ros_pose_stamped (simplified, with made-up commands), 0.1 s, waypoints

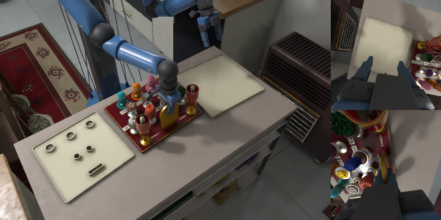R 638 -57 129, 0 0 -100, 100 0 0, 14. L 510 310 235, 41 0 -91, -1 -100 0, 71. Base. Camera 1229 -521 1029, -51 38 -77, 62 78 -2
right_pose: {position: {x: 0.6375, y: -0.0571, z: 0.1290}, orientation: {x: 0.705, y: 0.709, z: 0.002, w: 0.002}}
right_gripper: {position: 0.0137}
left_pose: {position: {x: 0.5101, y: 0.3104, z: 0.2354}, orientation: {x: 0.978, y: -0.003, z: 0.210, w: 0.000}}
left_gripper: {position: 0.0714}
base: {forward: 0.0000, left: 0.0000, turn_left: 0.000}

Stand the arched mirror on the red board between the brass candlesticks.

right_pose: {position: {x: 0.6376, y: -0.0567, z: 0.1230}, orientation: {x: 0.710, y: 0.704, z: 0.002, w: 0.001}}
right_gripper: {position: 0.0069}
left_pose: {position: {x: 0.5101, y: 0.3100, z: 0.2364}, orientation: {x: 0.977, y: -0.009, z: 0.213, w: 0.001}}
base: {forward: -0.0004, left: 0.0001, turn_left: 0.000}
